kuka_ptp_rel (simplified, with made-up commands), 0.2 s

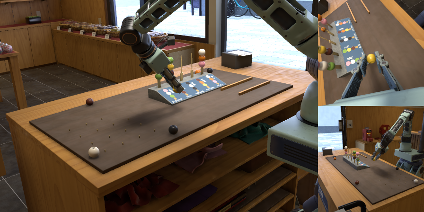R joints -44 41 -21 85 -23 74 139, 523 104 103, 2 -64 -77, -97 17 -17, 26. Torso joints 300. Base. Camera -357 881 468, 73 -58 -35, -63 -77 -5

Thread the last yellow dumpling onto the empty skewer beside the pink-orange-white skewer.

PTP_REL {A1 5.26, A2 -5.28, A3 -1.14, A4 2.30, A5 4.39, A6 -5.98, A7 0.57}
GRIP(20.7)
